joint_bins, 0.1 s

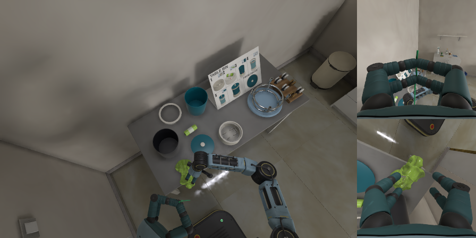R joints 70 33 -68 91 85 -91 -65, 494 -85 182, -6 26 -96, -48 84 26, 61, tips 19 -38 132, 19 39 131, -19 37 131, -19 -40 132. L joints 130 35 -61 81 124 -50 94, 390 -3 824, 34 -94 0, -94 -34 0, 0, tips 19 5 108, 19 -5 108, -19 -5 108, -19 5 108. Torso joints 668. Base. Camera 367 -28 1313, 38 -14 -91, -52 -85 -9

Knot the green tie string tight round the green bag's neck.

126 128 132 121 138 126 111 94 128 131 128 128 125 128 128 125 128 128 130 128 128 128 128 128 128 128 128 0 128 128 128 128 128 128 128 128 128 128 128 128 128 128 128 128
